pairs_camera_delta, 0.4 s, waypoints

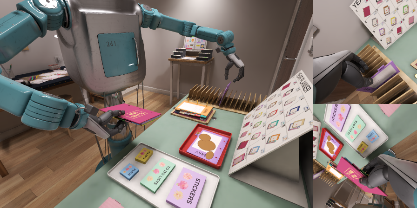R -114 38 516, 54 -38 75, 2 90 44, 12, tips 15 39 124, 21 67 125, 4 67 125. L 425 -145 888, -12 85 51, -83 -37 41, 29, tips 15 -25 125, 21 -69 125, 4 -69 125. Base. Camera 427, -2 -90 -44

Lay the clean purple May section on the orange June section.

R: position x=+0 y=-1 z=+0 rotation rx=+0.2 ry=+0.0 rz=-0.1 grip=-12 thumb thumb_x=+1 thumb_y=+17 thumb_z=-7 index index_x=-1 index_y=-10 index_z=-2 middle middle_x=+0 middle_y=-6 middle_z=-1 | L: position x=-5 y=+21 z=+10 grip=-7 thumb thumb_x=+0 thumb_y=-4 thumb_z=+0 index index_x=+0 index_y=+2 index_z=+0 middle middle_x=+0 middle_y=+2 middle_z=+0
